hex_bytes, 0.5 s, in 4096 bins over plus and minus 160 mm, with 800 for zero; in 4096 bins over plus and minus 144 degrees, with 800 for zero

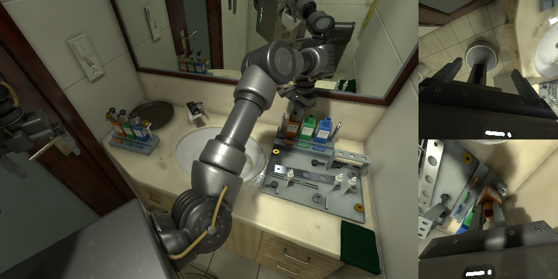R 312 546 649, 0 100 1, -46 -1 89, 21. L -425 347 305, 0 100 0, 84 0 55, 110. Base. Camera 690, -6 71 70, 100 9 0

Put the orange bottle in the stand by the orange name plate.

80080480E7FF7FE800AC5800800800800800800000800800800
